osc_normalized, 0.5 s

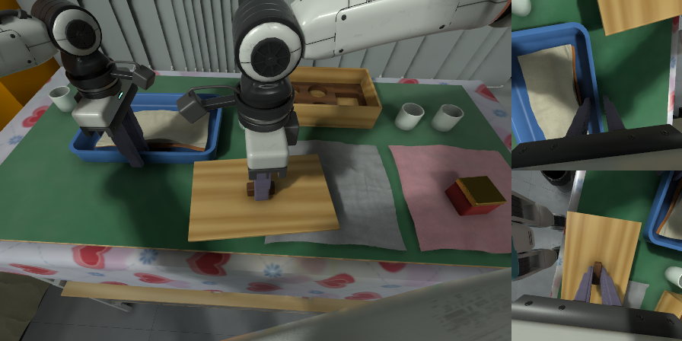R 377 -77 81, 0 0 -100, 99 -13 0, 18. L 539 153 45, 0 1 -100, -97 24 0, 30. Base. Head -12 53. Camera 142 -16 458, 58 -13 -80, -22 -98 0

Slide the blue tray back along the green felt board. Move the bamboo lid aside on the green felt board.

[0.047, 0.243, 0.002, -0.001, 0.004, -0.065, 0.80, -0.001, 0.001, 0.176, 0.000, 0.000, 0.000, 0.54, 0.000, 0.000, 0.000, 0.000, 0.000]
